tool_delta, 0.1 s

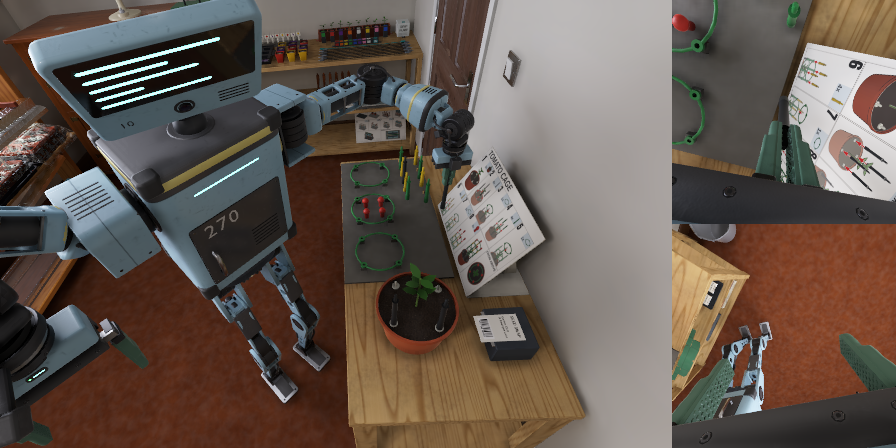R -341 430 147, 0 100 0, -70 0 -72, 110. L 305 758 899, 0 100 1, 100 0 10, 7. Base. Camera 973, -6 72 69, 100 9 0

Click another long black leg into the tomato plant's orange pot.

R500500500 L450483489500500500493 B500500500
